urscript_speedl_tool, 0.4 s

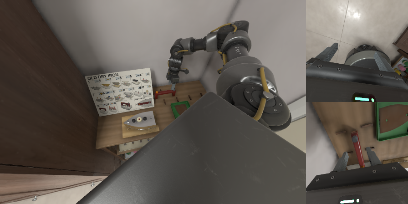R 139 597 573, 0 100 0, 21 0 -98, 56. L -278 1039 -445, 0 100 0, -32 0 95, 110. Base. Head -40 55. Camera 1527, 0 82 57, 100 0 0

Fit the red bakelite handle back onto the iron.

speedl(in_tool([-0.072, 0.000, 0.054, 0.00, 0.00, 0.00]), a=5) # right
rq_move(126) # right
speedl(in_tool([0.000, 0.000, 0.000, 0.00, 0.00, 0.00]), a=5) # left
rq_move(0) # left
set_base([0.000, 0.000, 0.000])
set_head([0.00, 0.00])
